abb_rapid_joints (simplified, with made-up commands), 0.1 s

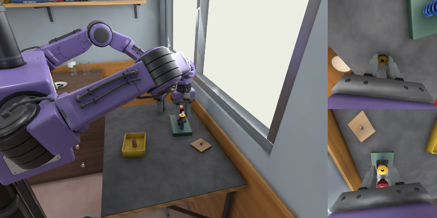R joints 109 5 54 65 99 83 130, 584 -30 99, 0 0 -100, -96 27 0, 35. L joints 117 -6 2 70 16 -54 146, 602 193 17, 0 0 -100, -80 -60 0, 26. Torso joints 716. Base. Camera 143 -639 558, 43 75 -50, 86 -50 -2
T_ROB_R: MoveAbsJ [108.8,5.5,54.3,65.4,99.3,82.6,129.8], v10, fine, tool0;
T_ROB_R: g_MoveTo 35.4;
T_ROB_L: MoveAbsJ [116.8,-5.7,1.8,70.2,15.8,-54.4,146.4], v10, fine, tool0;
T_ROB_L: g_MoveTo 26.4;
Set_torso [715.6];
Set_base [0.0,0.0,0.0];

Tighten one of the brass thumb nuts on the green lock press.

T_ROB_R: MoveAbsJ [108.1,5.9,55.5,65.2,97.7,83.5,96.3], v50, fine, tool0;
T_ROB_L: MoveAbsJ [116.7,-5.7,1.8,70.1,15.8,-54.5,146.4], v10, fine, tool0;
T_ROB_L: g_MoveTo 15.1;
Set_base [0.2,0.0,0.0];
